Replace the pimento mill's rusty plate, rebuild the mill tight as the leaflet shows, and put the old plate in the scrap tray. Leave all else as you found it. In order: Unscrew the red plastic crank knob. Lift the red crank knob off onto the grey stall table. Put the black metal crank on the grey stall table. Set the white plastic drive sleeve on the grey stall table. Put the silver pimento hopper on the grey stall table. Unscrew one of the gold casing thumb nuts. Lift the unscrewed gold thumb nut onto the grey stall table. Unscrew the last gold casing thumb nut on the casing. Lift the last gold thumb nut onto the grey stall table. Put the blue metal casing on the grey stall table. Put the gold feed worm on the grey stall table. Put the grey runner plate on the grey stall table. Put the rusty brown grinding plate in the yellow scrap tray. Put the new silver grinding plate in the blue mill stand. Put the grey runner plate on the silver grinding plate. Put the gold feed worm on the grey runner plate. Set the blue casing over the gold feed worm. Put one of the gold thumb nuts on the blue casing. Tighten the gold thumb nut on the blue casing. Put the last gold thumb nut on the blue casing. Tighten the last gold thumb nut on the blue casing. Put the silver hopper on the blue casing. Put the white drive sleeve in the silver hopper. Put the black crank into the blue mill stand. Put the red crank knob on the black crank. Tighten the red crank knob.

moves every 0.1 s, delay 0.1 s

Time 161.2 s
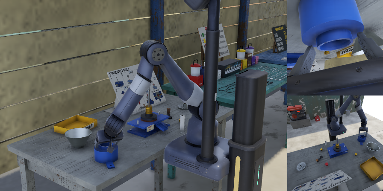C517 R455684662474571566407500464084e510571641

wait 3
R502496497
R504491492
R506486486
R507482485500500500476
R510481494
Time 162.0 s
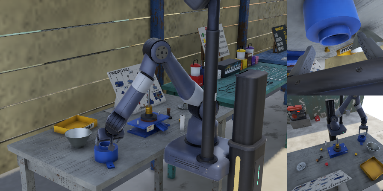C517 R456679658474571566407500464084e514569640

R514483507500502500500
R518486525500506500500
R521489540500510500500
R523492547500513500500
R522494548500515500500
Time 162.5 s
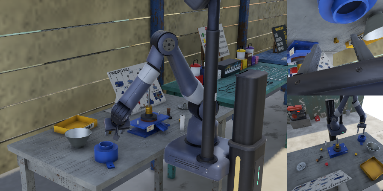C517 R465671669481571568404500474060e521562645

R522495549500517500500
R522495549500519500500
R522495548501519500500
R522494547501519500500
R522494548500520500500
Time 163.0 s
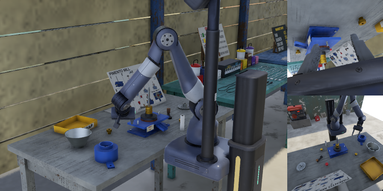C517 R477668695504571570400500507060e523559658

R522494547500520500500
R522494546501519500500
R522493546501517500500
R522492545500516500500
R523492545500515499500
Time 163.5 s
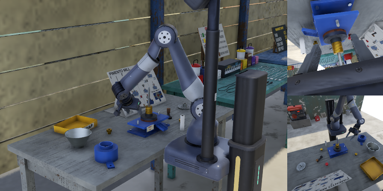C517 R489664721529571564409499541060e524558671

R521492543501512499500
R520492541501510500500
R515494532501506500500
R510496522
R505498511
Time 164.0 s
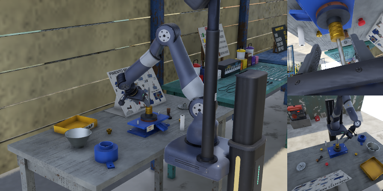C517 R499660742540571558418500557060e528558683

R502500503500500500500
R500501500
hold
R501502501
R506511508
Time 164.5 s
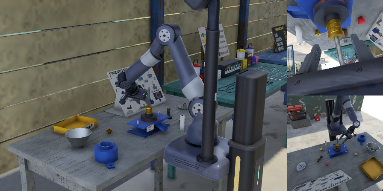C517 R500660744540571558418500557060e528558684

R512520516
R514524519
R513523518
R510518513
R507512508
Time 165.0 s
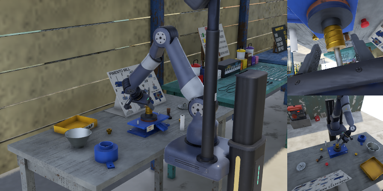C517 R505670752541571558418500557060e525562690

R504506504
hold
R500500500
R500500500500500500460
R500500500500500500460
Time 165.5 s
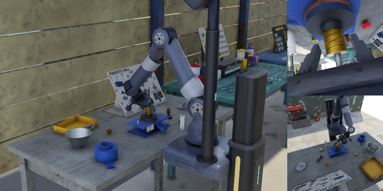C517 R507672754541571558418500557060e524563693

R500500500500500500460
R500501500500500500460
R501501500500500500460
hold
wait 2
R500495500
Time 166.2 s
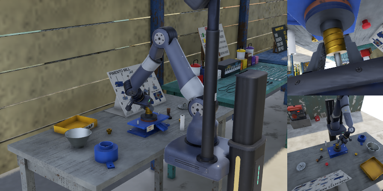C517 R506672754541571558418500557037e524563692

R500487500
R500474500
R501464500
R500457500
R500454501
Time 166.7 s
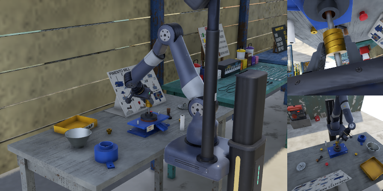C517 R507660753540571558418500557037e530559689

R500453501
R500454500501500500500
R500453500
R499456501
R492466503
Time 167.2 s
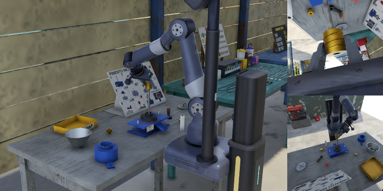C517 R506634753540571558418500557037e543552680

R483479506
R472499509
R464517511
R464529511
R467536510
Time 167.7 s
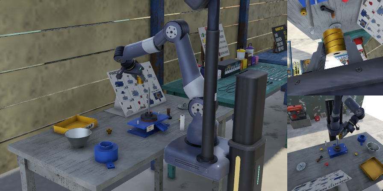C517 R493631758541571558418500557037e537554683

R470540508
R472541508
R475543507
R477545507
R478545506
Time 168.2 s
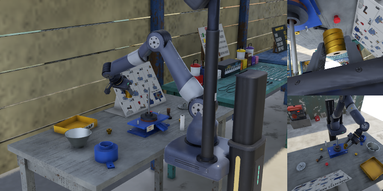C517 R477654762541571558418500557037e518567692

R480545506
R481546505
R482547505
R484547504
R487545504
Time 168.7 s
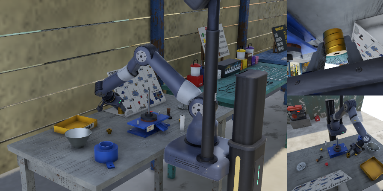C517 R466679765541571558418500557037e503585699

R491538503
R495529501
R498520500
R500512500
R501506500
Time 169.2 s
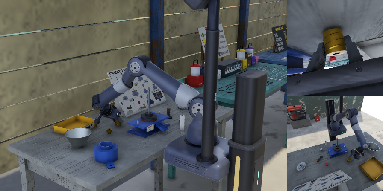C517 R462696766540571558418500557037e495599703

R501504499
R501505499
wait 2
R501505500499500501523
hold
R501505500
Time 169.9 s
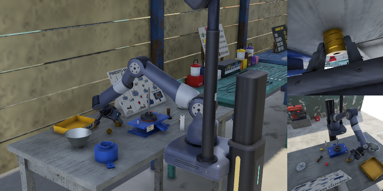C517 R462696766540571558418500557038e495600703

hold
hold
hold
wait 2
R498496496
R496492492
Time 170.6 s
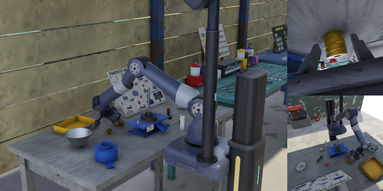C517 R462697766540571558418500557060e494600703

R492486488
R491481485500500500503
R497473482
R507469482
R520468483
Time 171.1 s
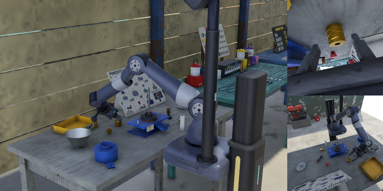C517 R459688760540571558418499557063e495594698

R532472486
R540477488
R544483488
R545486487
R544488486
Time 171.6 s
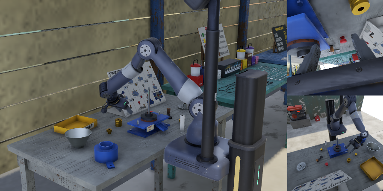C517 R477674752540571558418499557063e508575692

R542487485
R536486486
R527488488
R519491492
R510495496
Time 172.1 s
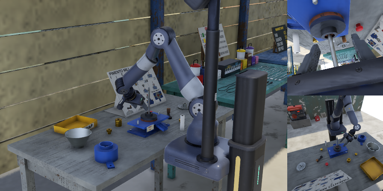C517 R497667745539571558418499557063e523562686

hold
hold
R506511508
R513521516500500499500
R515525520
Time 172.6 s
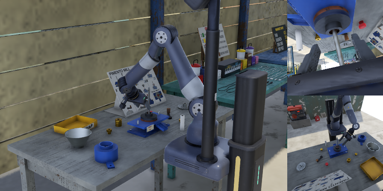C517 R500667745540571558418499557063e524561686

R513523518
R511518514
R507512508
R503506504
hold
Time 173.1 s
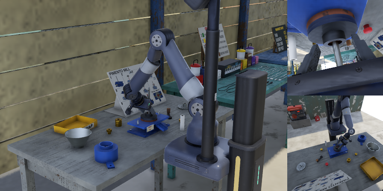C517 R506677753541570558418500557063e521566694

hold
R500500500500500500460
R501500500500500500460
R501501500500500500460
R501501500500500500460
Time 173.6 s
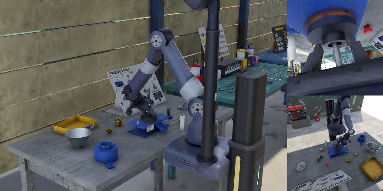C517 R507678754541570558418500557046e521566695

R500501499500500500460
R500501499500500500490
R500501499500500500490
R500501500500500500490
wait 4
R500493500
R500483500
R501467500
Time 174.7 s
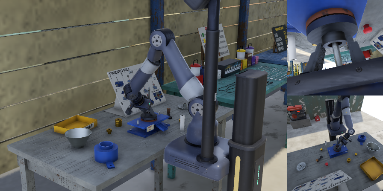C517 R506676754541571558418500557043e521566694

R500454500
R500448500
R500447500
R500446501
R500446501
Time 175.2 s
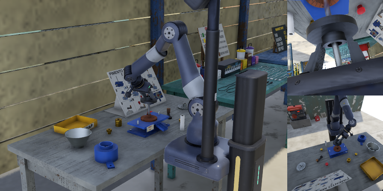C517 R506651753540571558418500557043e535556686

R500447501
R499449499
R493456492
R486471483
R477493475501500500500
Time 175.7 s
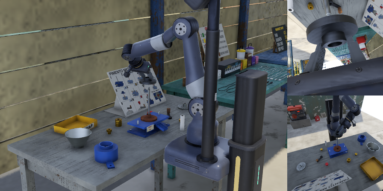C517 R504625751540571558418500557043e547550677

R472514470
R472530469
R476538471
R478543474
R480544476
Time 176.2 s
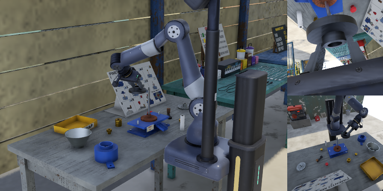C517 R490637735540571558418500557043e537553676

R481545477500499500500
R482546477
R482546478
R482545478
R482545478
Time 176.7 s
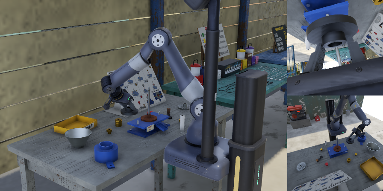C517 R480662723540571559417500556043e518562676

R482545479
R482546479
R484544480
R488538485
R493530491
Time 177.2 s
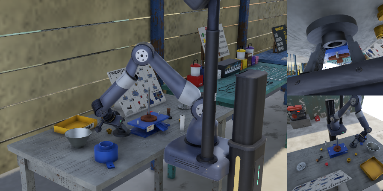C517 R470687712540570559417500556043e499578672

R497520496
R500511498
R501505499
R501503500
hold
hold
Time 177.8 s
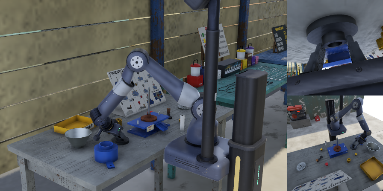C517 R469695710540570559417500556043e494585671

R501505500500500501519
hold
hold
hold
hold
